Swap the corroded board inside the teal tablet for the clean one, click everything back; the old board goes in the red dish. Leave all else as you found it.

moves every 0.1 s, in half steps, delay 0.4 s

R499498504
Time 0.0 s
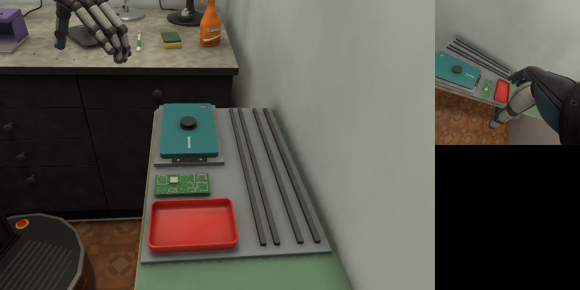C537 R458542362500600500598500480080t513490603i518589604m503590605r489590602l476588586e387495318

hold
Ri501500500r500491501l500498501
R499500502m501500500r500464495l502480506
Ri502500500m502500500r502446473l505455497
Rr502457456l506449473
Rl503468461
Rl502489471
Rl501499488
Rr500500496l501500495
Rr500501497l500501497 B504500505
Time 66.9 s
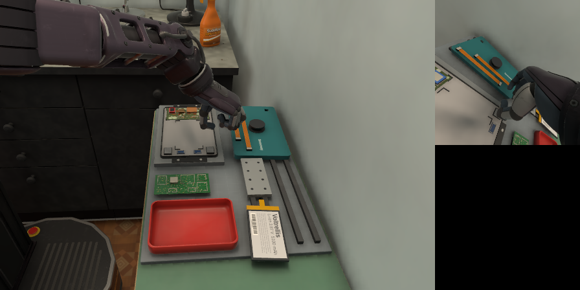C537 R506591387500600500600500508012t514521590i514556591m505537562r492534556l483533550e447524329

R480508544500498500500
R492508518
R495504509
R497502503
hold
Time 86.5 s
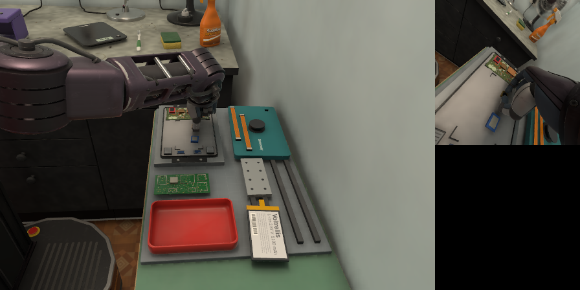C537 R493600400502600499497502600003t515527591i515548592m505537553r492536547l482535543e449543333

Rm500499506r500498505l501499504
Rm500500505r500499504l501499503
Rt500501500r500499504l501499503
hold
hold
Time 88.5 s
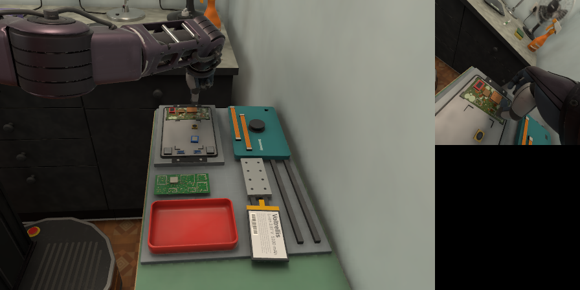C537 R491592417500600499491501600014t514520591i514558591m505537562r492534555l482533550e453538345

hold
R497510501
R497522501
R499532502
R499532502500498500500
R497524501
R497516501
R497508501
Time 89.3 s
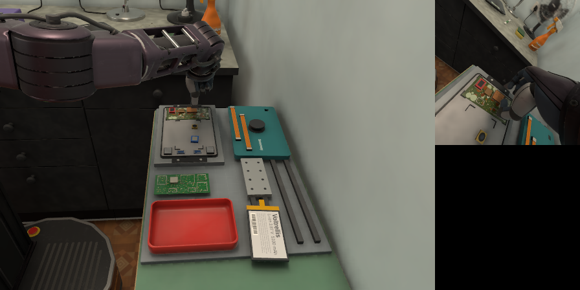C537 R491595417500600499491501600014t514520591i514558591m505537562r492534555l482533550e453539345

hold
hold
Rt500505500i500495500
hold
Ri500495500
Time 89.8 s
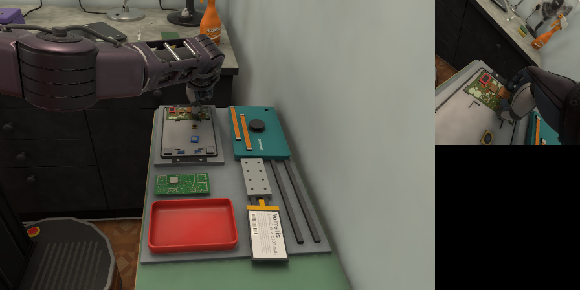C537 R491600417500600499490501599014t514520591i514558591m505537562r492534555l482533550e453543346

Ri500495500
Ri500495500
Rt500504498i501494497m500500499r500500499l500500499
Rt501511494i502488493m500500497r500500498l500500498
Rt502518490i504483488l501500498
R497500501i504483489m500500497r500500498l501501498
Rt502519489i504481488m500500497r500500498l501501498
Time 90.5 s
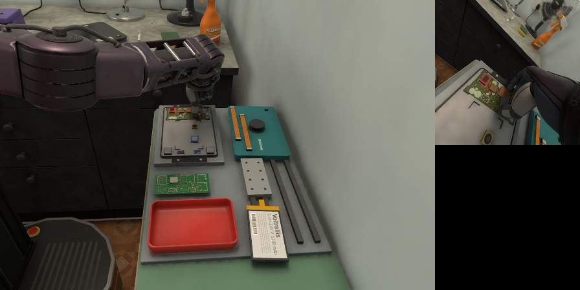C537 R491600417500600499490501599008t514524591i515553592m506537562r492534555l482533550e453543346

Rr500500498
Rm500500497r500500498l500500498
Rr500500498l500500498
hold
R497502501m500500498r500500498l500500498
R497504501
R497502501
R497498501m500501499r500501499l500501499
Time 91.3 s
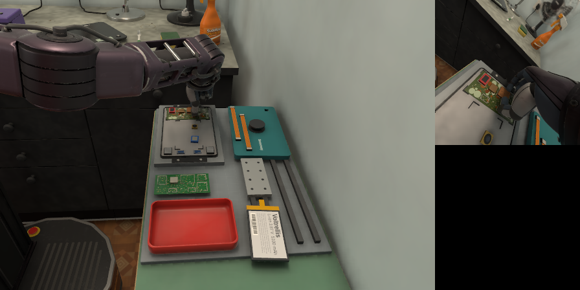C537 R491600417500600499490501600007t515525591i515553592m506537555r492534550l482534545e453543346

R497496501
R497494501
R497492501
R497490501t502519489r499501499l500501499
R497492501
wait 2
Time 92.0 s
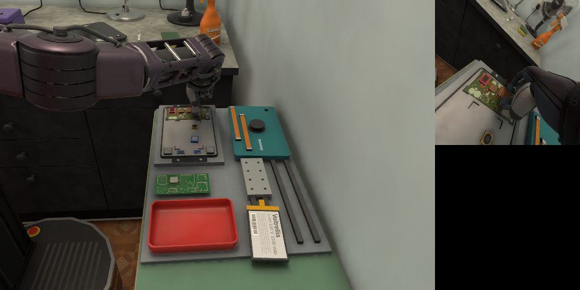C537 R491600417500600499490501599008t515525591i515553592m506538553r492535548l482534543e453543346

hold
hold
R495494490
R494490475
R493492453e488490456
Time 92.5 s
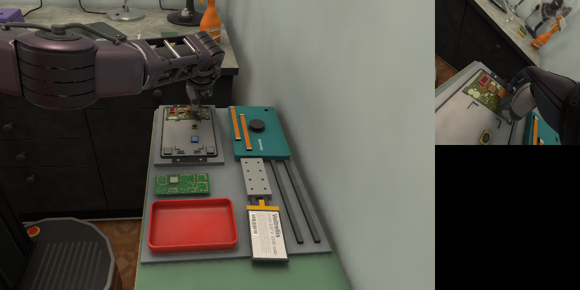C537 R491599417500600499490501599008t515525591i515552592m506538553r491535547l482535542e453543346

R491496435e485492446
R490500426e481496440
R488500424500500500500e476500436
R490500425e476500443
R491498429e474500446
R492498444500500500500e478498459
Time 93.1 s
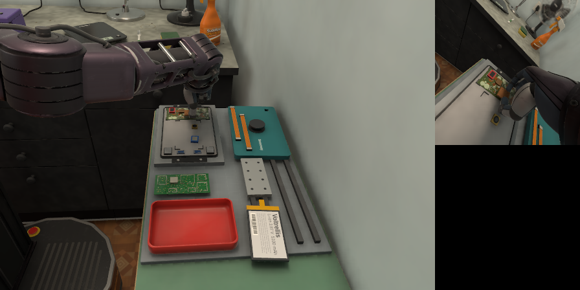C537 R490598408500600499490501599008t515525591i515552592m506538553r491535547l482535542e451541338

R493502466
R497498484
R498500493
hold
hold
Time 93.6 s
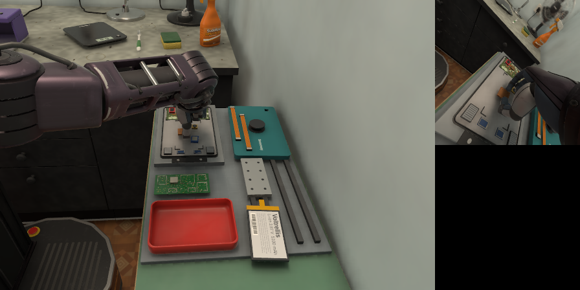C537 R488598390501600499490501600008t515525591i515552592m506538553r491535547l482535542e445541324

hold
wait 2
R497504501497502501500
R497510501497504503500
R497512501
R497512501
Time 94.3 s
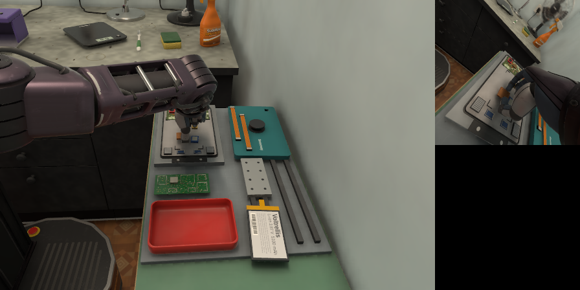C537 R488598387500600499490501600008t515525591i515552592m506538553r491535547l482535542e444541322

R497508501
hold
hold
Rt501511495i501489494
Rt501500500i500499500
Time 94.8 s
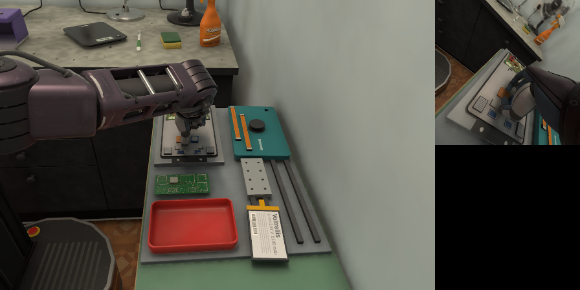C537 R488600387499600498492502600008t515525591i515552592m506538553r491535547l482535542e444542323

Rt500498500i500502500
Rt500495500i500505500
Rt499494500i499508500m500499502r500500501l500500501
Rt499497500i499505500m500500505r501498503l500498504
Rm500500505r500499505l500499503
Rt500501499i500500499m500500505r500499503l501498504
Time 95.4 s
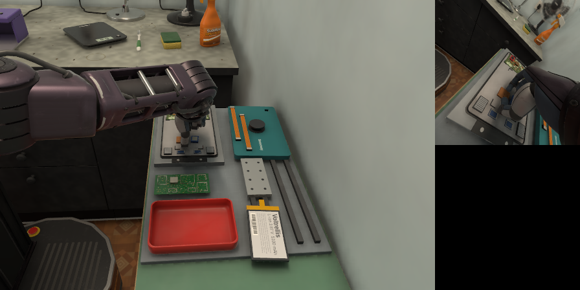C537 R488601387499600498492502600008t515524591i515552592m506538553r491535547l482535542e444542323

Rm500499504r500500502l500500503
Rm500499504r500500502
Rl500500501
Rr500500502l501500501
Rr500500502
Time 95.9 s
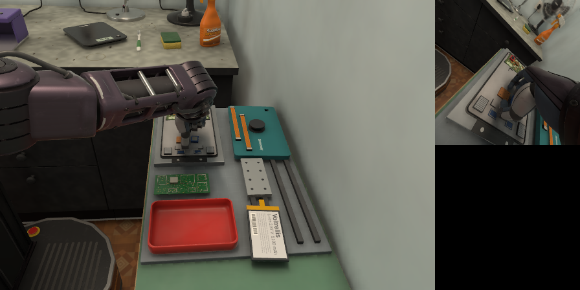C537 R488601387499600498492502600016t514520591i514559592m506537558r492534551l481534546e444542323

R497496501l500500501
R497482503
R495466507r500500501
R491458526
R483460549
R476474574501500498500l501499501e517476529
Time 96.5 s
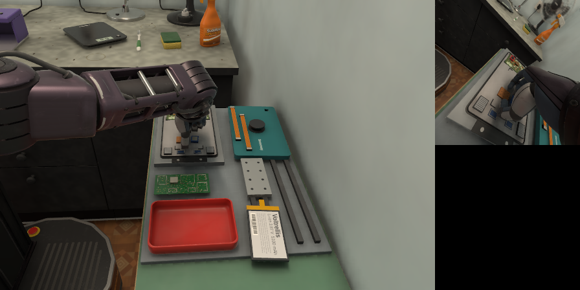C537 R488600387499600498492502600015t514520590i514559591m506536562r492534555l482534549e444542323

R471490589501498498500
R469498595
R472500588
R477498566503500499500
R483500543
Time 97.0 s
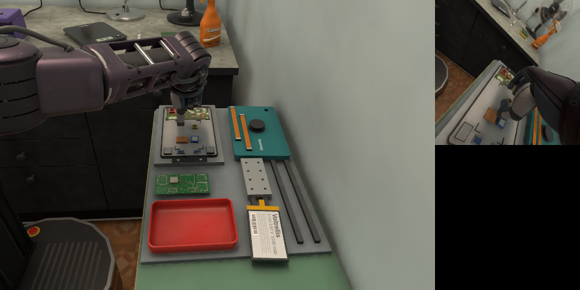C537 R484592398500600498492502600015t514520590i514559591m506536562r492534555l482533550e446537325

R490500522
R496500511
R498498506
hold
hold
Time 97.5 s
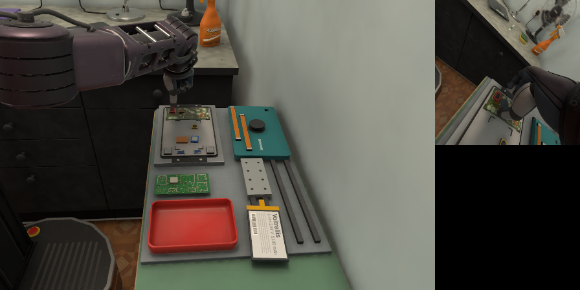C537 R479592415500600499491501600015t514520590i514559591m506536562r492534556l482533550e451536336

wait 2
R497518501498498499500
R497536503e501514504
R497542503e502518507
R499530502e501514504
R499518502
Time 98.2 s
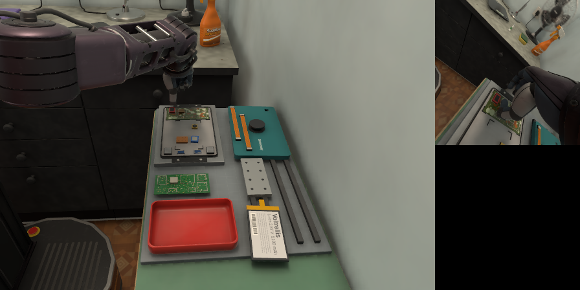C537 R479592415500600499491501600015t514520590i514559591m506536562r492534556l482533550e451536337

R497508501
hold
hold
R499498502
Rt501505500i501495500
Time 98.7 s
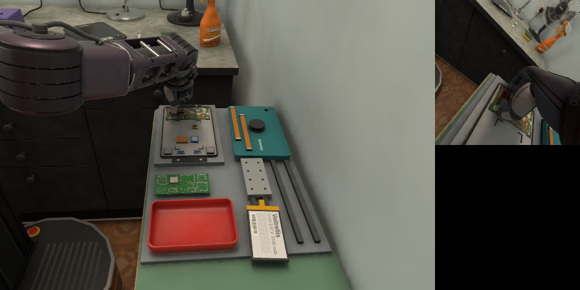C537 R479600415500600499490501599015t514520590i514559591m506536562r492534556l482533550e451540338

hold
Ri500495500
Rt500498500i500495500
Ri500495500
Ri501495500
Rt500504499i501497498m500500499r500500499l500500499
Rm500500498r500500498l500500498
